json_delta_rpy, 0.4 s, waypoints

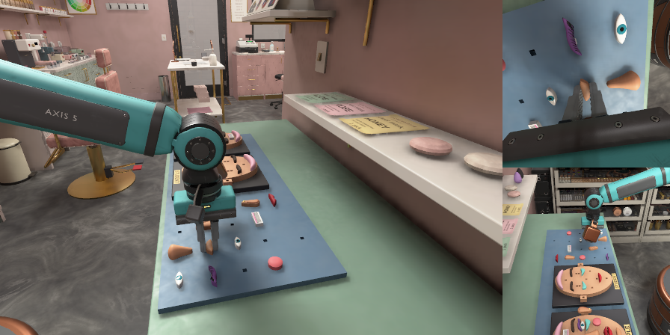R 749 80 27, 0 0 -100, -99 -14 0, 13. Camera 802 -376 418, 7 90 -43, 100 -8 -1

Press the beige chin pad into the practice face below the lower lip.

{"arm": {"position": {"x": -3.7, "y": 13.9, "z": 41.3}, "grip": 0.00}}
